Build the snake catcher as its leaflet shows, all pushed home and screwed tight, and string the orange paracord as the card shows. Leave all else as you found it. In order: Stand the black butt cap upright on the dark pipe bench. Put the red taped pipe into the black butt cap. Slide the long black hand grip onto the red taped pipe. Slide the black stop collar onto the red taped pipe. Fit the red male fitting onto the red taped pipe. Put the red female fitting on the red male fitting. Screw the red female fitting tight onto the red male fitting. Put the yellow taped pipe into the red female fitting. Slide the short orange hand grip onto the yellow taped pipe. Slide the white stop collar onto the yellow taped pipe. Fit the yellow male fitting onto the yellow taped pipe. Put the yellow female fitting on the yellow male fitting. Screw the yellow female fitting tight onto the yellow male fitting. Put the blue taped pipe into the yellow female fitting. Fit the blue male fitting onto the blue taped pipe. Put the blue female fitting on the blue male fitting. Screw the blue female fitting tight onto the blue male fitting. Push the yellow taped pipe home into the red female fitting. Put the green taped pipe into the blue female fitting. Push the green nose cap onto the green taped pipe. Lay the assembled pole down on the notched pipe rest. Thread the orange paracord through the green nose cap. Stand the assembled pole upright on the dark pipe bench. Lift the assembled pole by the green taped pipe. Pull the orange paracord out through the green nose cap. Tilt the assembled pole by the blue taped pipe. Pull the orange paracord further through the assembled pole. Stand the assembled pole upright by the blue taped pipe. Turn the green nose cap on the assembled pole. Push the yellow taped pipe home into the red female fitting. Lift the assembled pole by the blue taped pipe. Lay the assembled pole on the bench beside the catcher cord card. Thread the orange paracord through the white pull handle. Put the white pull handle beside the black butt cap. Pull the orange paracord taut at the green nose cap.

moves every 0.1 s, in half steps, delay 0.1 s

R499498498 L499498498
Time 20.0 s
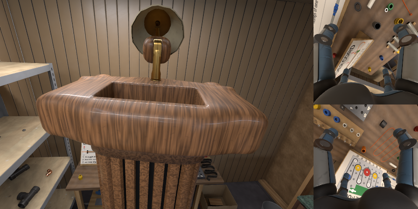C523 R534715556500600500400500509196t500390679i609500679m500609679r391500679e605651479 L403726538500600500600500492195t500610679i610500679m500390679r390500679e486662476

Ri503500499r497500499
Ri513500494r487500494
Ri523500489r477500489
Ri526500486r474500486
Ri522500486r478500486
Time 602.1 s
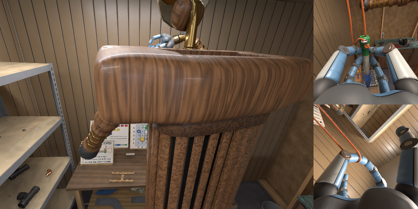C523 R488514521408538490462407495000t500493663i615500677m500507663r385500677e633553523 L495612518600497505502433426025t500523677i522496677m503478677r477503677e414642414

R498550495
R498552495501500497500
R496550495500500496500
R496550495
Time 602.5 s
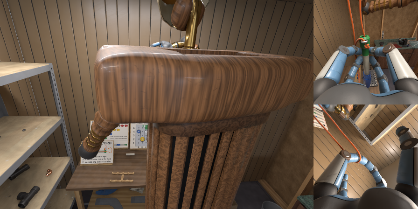C523 R487526521409540490461408495000t500493663i615500677m500507663r385500677e634561521 L495612518600497505501433426025t500523677i522496677m503478677r477503677e414642414

R496546495e504526494
R498538495501500497500e506518495
R500526496
R500516496
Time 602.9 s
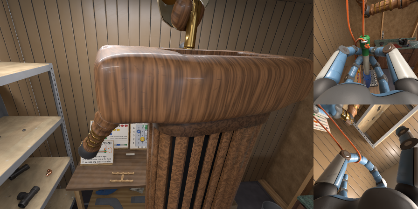C523 R487537521409541490459409495000t500493663i615500677m500507663r385500677e635566520 L495612518600497505502433426025t500523677i522496677m503478677r477503677e414642414

R500508496
hold
hold
hold
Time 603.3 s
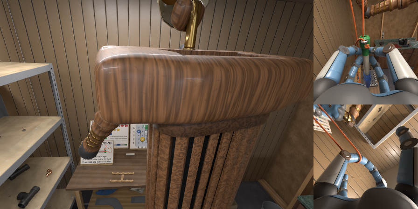C523 R487539521410542490459409495000t500493663i615500677m500507663r385500677e636568519 L495612518600497505502433426025t500523677i522496677m503478677r477503677e414642414

hold
hold
R498506496
R498514496
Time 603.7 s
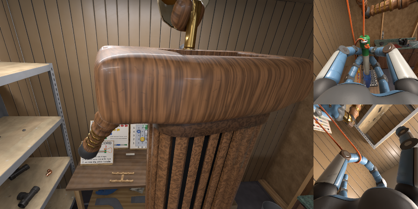C523 R487539521410542490458409495000t500493663i615500677m500507663r385500677e636568519 L495612518600497505502433426025t500523677i522496677m503478677r477503677e414642414

R498522495501500497500
R498530495
R498540496
R498546496e504530489
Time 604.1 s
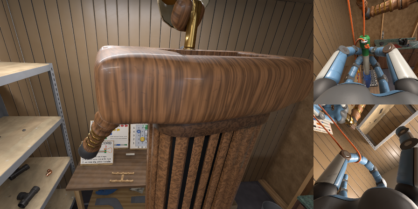C523 R486545521410543490457410495000t500493663i615500677m500507663r385500677e636573518 L495612518600497505502433426025t500523677i522496677m503478677r477503677e414642414

R498548496499502498500
R499548494
R498548495501500497500
R498548496
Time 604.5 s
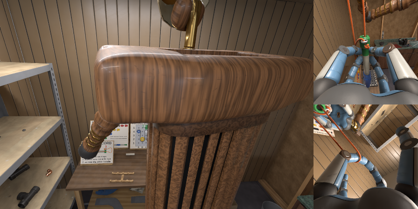C523 R486556521410543490457410496000t500493663i615500677m500507663r385500677e637581515 L495612518600497505502433426025t500523677i522496677m503478677r477503677e414642414

R497550497501500497500
R498548496e501526488
R498548495500500496500e500522491
R498548495e502524490
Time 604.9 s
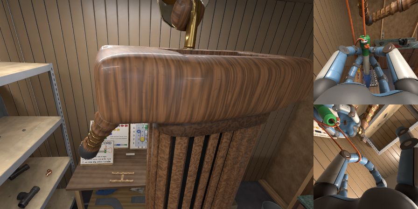C523 R486566521411544490456410495000t500493663i615500677m500507663r385500677e638586513 L495612518600497505502433426025t500523677i522496677m503478677r477503677e414642414

R498548495e501526488
R498548496501500497500
R498542496
R498534496
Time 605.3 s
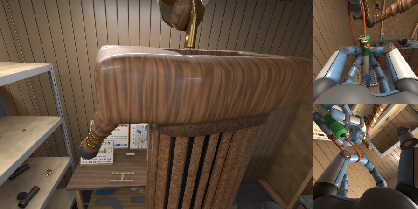C523 R485578521412546490454411495000t500493663i615500677m500507663r385500677e639592510 L495612518600497505502433426025t500523677i522496677m503478677r477503677e414642414

R498524496
R500516496
R500508496501500497500
hold
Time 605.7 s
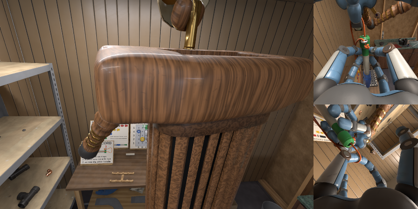C523 R485584521412546490454411495000t500493663i615500677m500507663r385500677e639597507 L495612518600497505502433426025t500523677i522496677m503478677r477503677e414642414

hold
hold
hold
hold
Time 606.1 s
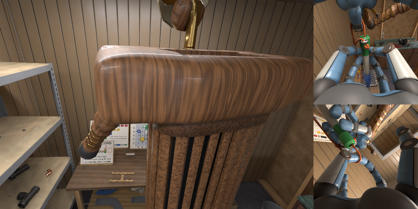C523 R485584521412547490453412494000t500493663i615500677m500507663r385500677e639596508 L495612518600497505501433426025t500523677i522496677m503478677r477503677e414642414

hold
hold
hold
hold
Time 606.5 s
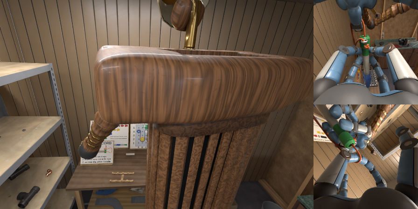C523 R485584521412547490453412494000t500493663i615500677m500507663r385500677e639596508 L495612518600497505502433426025t500523677i522496677m503478677r477503677e414642414

hold
hold
hold
hold
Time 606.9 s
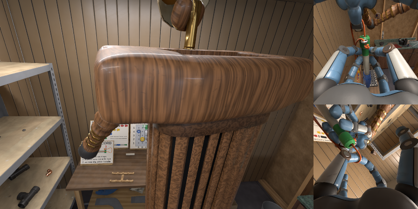C523 R485584521412547490453412494000t500493663i615500677m500507663r385500677e639596508 L495612518600497505501433426025t500523677i522496677m503478677r477503677e414642414

hold
R514506498492504501500
R532514499483508506500
R545518502477510508500e532544449
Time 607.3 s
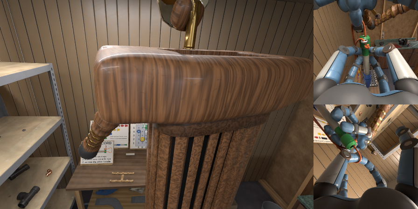C523 R487585521412546490454411499000t500493663i615500677m500507663r385500677e640597506 L495612519600497505501433426025t500523677i522496677m503478677r477503677e414642414

R549520502475510507500
R549522502473512508500
R547524503471512509500
R545530502465512509500
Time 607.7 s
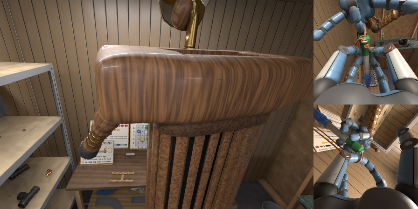C523 R498590522408538490461410521000t500493663i615500677m500507663r385500677e647609493 L496612518600497505502433426025t500523677i522496677m503478677r477503677e414642414

R542536501454514510500e512556429
R534542498444514512500e504558426
R528548494439514512500e494562424
R524552494438512512500e487560422
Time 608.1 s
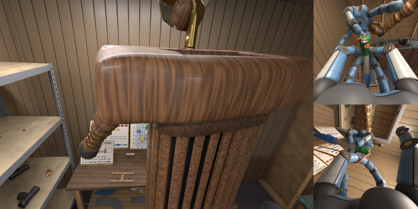C523 R507598523404524489474422557000t500493663i615500677m500507663r385500677e650622475 L495612518600497505502433426025t500523677i522496677m503478677r477503677e414642414

R519556494438512512500e484554424
R511566491437510511500e480548430
R504576489437506511500e475544439
R499584494445502509500e473538449
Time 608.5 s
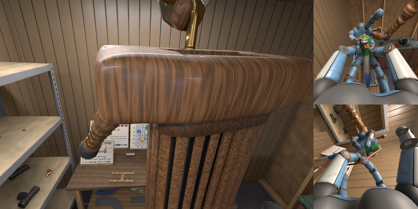C523 R511614522401506489488463592000t500493663i615500677m500507663r385500677e645638452 L495612518600497505502433426025t500523677i522496677m503478677r477503677e414642415

R498588495459500507500e472530462
R497588497477498502500
R496586502491498500500
R497588503497498499500
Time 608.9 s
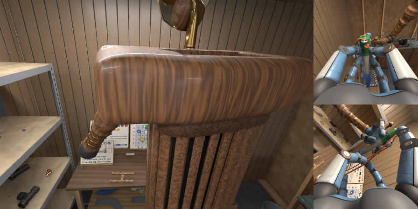C523 R510631522401500488489482598000t500493663i615500677m500507663r385500677e640643445 L495612518600497505502433426025t500523677i522496677m503478677r477503677e414642415

R499588503499496498500
R499586503501496497500
R497586503501496497500e479508512
R497586503
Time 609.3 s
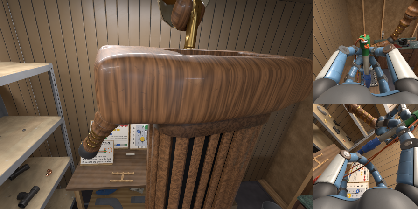C523 R510651523401499486487483598000t500493663i615500677m500507663r385500677e634647443 L495612518600497505502433426025t500523677i522496677m503478677r477503677e414642415

R497586503501496497500
R499586503
R497582503501498497500
R499566503501498497500
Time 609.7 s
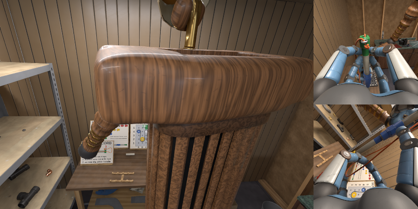C523 R510672525401499483484482597000t500493663i615500677m500507663r385500677e625651445 L495612518600497505502433426025t500523677i522496677m503478677r477503677e414642415

R497546499e487500519
R499524498
R501506497499500498500
hold
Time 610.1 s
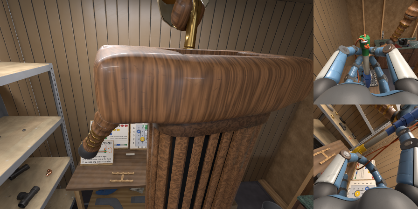C523 R509679525402500483483482597000t500493663i615500677m500507663r385500677e624651447 L495612518600497505502433426025t500523677i522496677m503478677r477503677e414641414

hold
hold
hold
hold
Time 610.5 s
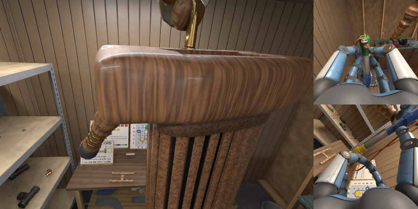C523 R509679525402500483483483597000t500493663i615500677m500507663r385500677e624651447 L495612518600497505501433426025t500523677i522496677m503478677r477503677e414642414

R500498500
hold
hold
hold
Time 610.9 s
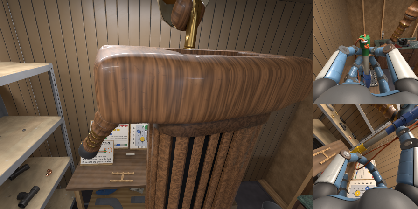C523 R509679526402500483483483597000t500493663i615500677m500507663r385500677e624651447 L495612518600497505501433426025t500523677i522496677m503478677r477503677e414641415

hold
hold
hold
hold
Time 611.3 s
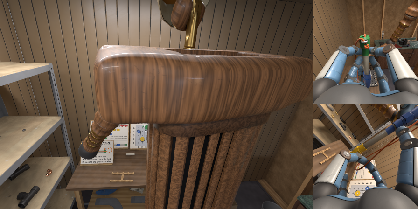C523 R509679525402500483483483597000t500493663i615500677m500507663r385500677e624651447 L495612518600497505501433426025t500523677i522496677m503478677r477503677e414641414

hold
hold
hold
hold
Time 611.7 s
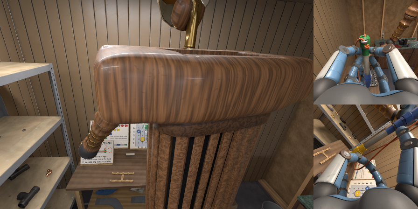C523 R509679525402500483483483597000t500493663i615500677m500507663r385500677e624651447 L495612518600497505501433426025t500523677i522496677m503478677r477503677e414641414

hold
hold
hold
hold
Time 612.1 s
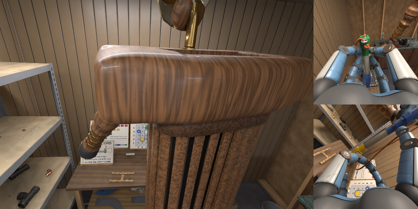C523 R509679525402500483483483597000t500493663i615500677m500507663r385500677e624651447 L495612518600497505501433426025t500523677i522496677m503478677r477503677e414641414

hold
hold
hold
hold
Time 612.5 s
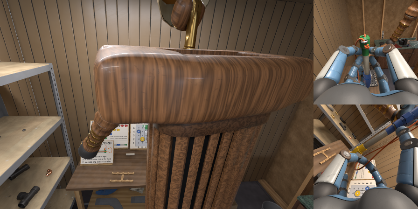C523 R509679525402500483483483597000t500493663i615500677m500507663r385500677e624651447 L495612518600497505501433426025t500523677i522496677m503478677r477503677e414641414

hold
hold
hold
hold
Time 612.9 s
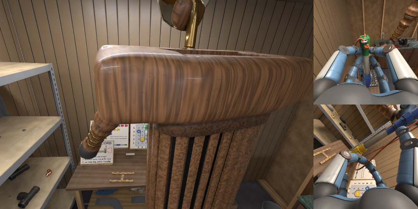C523 R509679525402500483483483597000t500493663i615500677m500507663r385500677e624651447 L495612518600497505501433426025t500523677i522496677m503478677r477503677e414641414

hold
hold
hold
hold
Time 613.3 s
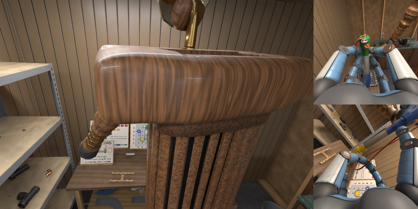C523 R509679525402500483483483597000t500493663i615500677m500507663r385500677e624651447 L495612518600497505501433426025t500523677i522496677m503478677r477503677e414641414

hold
hold
hold
R517492503504498498500
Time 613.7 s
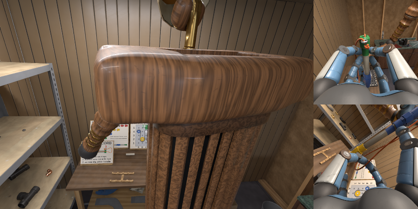C523 R509679525402500483483483597000t500493663i615500677m500507663r385500677e624651447 L495612518600497505501433426025t500523677i522496677m503478677r477503677e414641414

R535482511510498498500
R557470520516496497500
R574460528519494498500
R584454535521492497500e548464540
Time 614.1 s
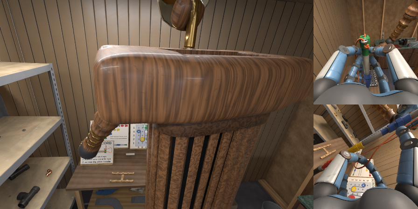C523 R519675529402504480480475595000t500493663i615500677m500507663r385500677e628649449 L495612518600497505501433426025t500523677i522496677m503478677r477503677e414642414

R585450534523492497500e551460541
R585442534524492496500e549460535
R578436533524494496500e545460532
R572428529523496497500e543460529
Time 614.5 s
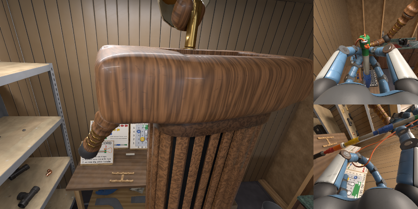C523 R538663537403511476474459587000t500493663i615500677m500507663r385500677e639641455 L496612519600497505502433426025t500523677i522496677m503478677r477503677e414642414

R567422527523496498500e541460528
R562418525523496498500e539458529
R558416522523496497500e537456529
R554410522523496497500e536454528
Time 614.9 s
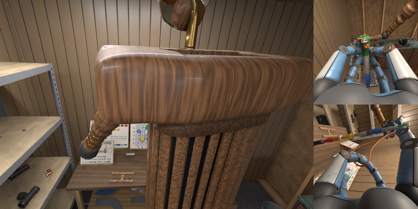C523 R553646544405518476470445578000t500493663i615500677m500507663r385500677e649632460 L495612518600497505502433426025t500523677i522496677m503478677r477503677e414642414

R546406519523494498500e533454529
R538402516523494498500e531452530
R532398512523496497500e531450530
R526396510523496497500e527450532
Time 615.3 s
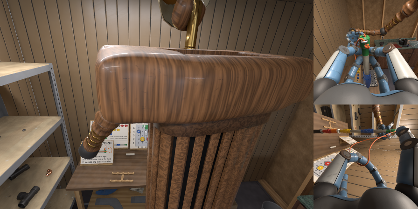C523 R564626549406525476465433566000t500493663i615500677m500507663r385500677e658621465 L496612519600497505502433426025t500523677i522496677m503478677r477503677e414642414

R521394508522494499500e524448533
R513392505522494499500e522446534
R507392501523494497500e519446533
R499392498523496497500e515446535
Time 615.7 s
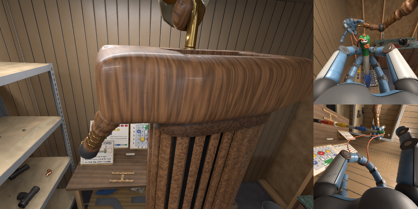C523 R568602551408532477461424552000t500493663i615500677m500507663r385500677e665609470 L495612518600497505502433426025t500523677i522496677m503478677r477503677e414642414

R491390495522496499500e514444536
R486390493522494499500e510442537
R481392491521494497500e506440539
R473394488521496497500e504440538
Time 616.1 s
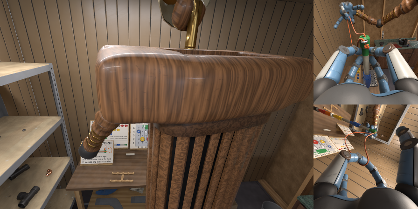C523 R567579551410539480456418536000t500493663i615500677m500507663r385500677e669596477 L495612518600497505502433426025t500523677i522496677m503478677r477503677e414642414

R467396484522496499500e498442540
R459400481520494500500e496444539
R453402479520494500500e492440541
R448406477520494500500e489442540
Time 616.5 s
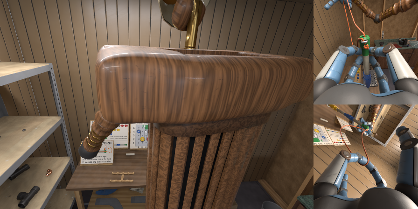C523 R558554548412545483452414519000t500493663i615500677m500507663r385500677e669578487 L495612518600497505502433426025t500523677i522496677m503478677r477503677e414641414

R443408475518496501500e484440542
R439412470516496502500e479442542
R433418468516496502500e475446542
R428424466514496502500e472448541
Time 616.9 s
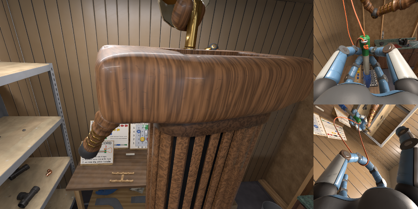C523 R544535543413548486451413506000t500493663i615500677m500507663r385500677e666564496 L495612519600497505501433426025t500523677i522496677m503478677r477503677e414641414

R423430464512496503500e470446540
R419436462511498504500e465448540
R417440460511498504500e462448539
R412446460508500503500e460448538
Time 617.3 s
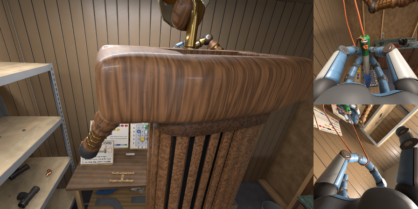C523 R529522537413548488452412498000t500493663i615500677m500507663r385500677e661554502 L495612519600497505501433426025t500523677i522496677m503478677r477503677e414642414

R410454459506500504500e455450537
R406464456503500503500e456446533
R406470456501502502500
R406474456
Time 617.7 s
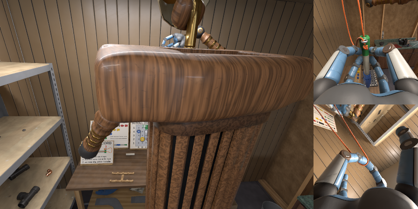C523 R509513529413548489452412495000t500493663i615500677m500507663r385500677e653541510 L495612519600497505501433426025t500523677i522496677m503478677r477503677e414641414

R412478460501502502500e449452527
R433486468e462460517
R457490478
R481494487
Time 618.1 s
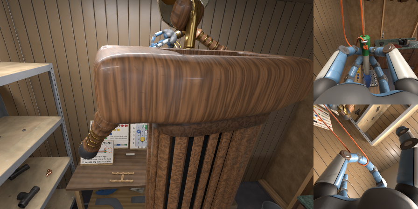C523 R492509522413548490452412495000t500493663i615500677m500507663r385500677e642529515 L495612518600497505501433426025t500523677i522496677m503478677r477503677e414642414

hold
hold
hold
hold
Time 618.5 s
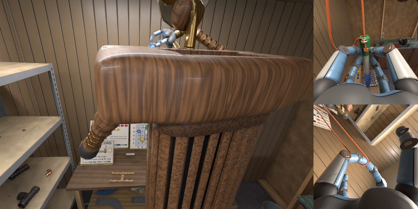C523 R491508521412547490453412495000t500493663i615500677m500507663r385500677e641528516 L495612518600497505502433426025t500523677i522496677m503478677r477503677e414642414

hold
R495500494
hold
hold
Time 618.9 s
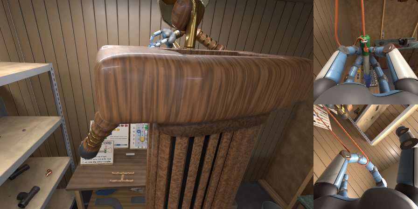C523 R490508521412547490453412495000t500493663i615500677m500507663r385500677e641528516 L495612518600497505501433426025t500523677i522496677m503478677r477503677e414642414

hold
hold
hold
R498498496
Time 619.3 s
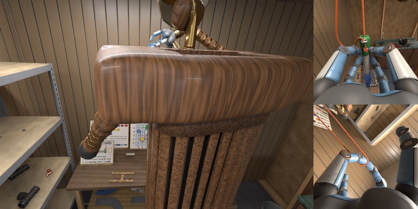C523 R490508521412547490453412495000t500493663i615500677m500507663r385500677e641528516 L495612518600497505502433426025t500523677i522496677m503478677r477503677e414642414

hold
hold
hold
hold
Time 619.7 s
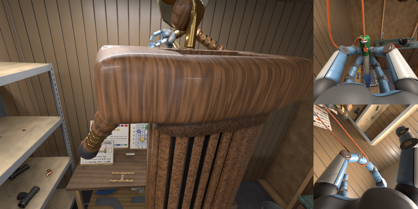C523 R490508521412547490453412495000t500493663i615500677m500507663r385500677e641528516 L495612518600497505501433426025t500523677i522496677m503478677r477503677e414642414

hold
hold
R500506496
R500514496
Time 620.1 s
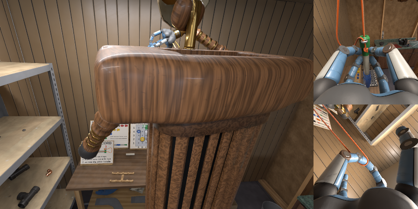C523 R490509521412547490453412495000t500493663i615500677m500507663r385500677e641528516 L495612518600497505502433426025t500523677i522496677m503478677r477503677e414642414

R500524496
R500532496e507522501
R500540496e509526500
R500544496e507530501
